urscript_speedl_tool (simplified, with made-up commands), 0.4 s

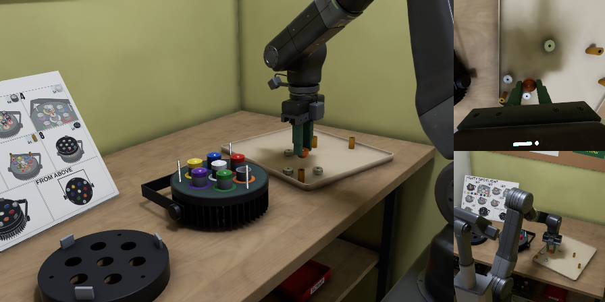R 165 354 978, 0 100 0, 67 0 74, 28. Base. Camera 414, -1 34 94, 100 4 0

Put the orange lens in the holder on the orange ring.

speedl(in_tool([-0.004, -0.033, -0.196, 0.00, 0.00, 0.00]), a=5)
rq_move(255)
set_base([0.000, 0.000, 0.000])
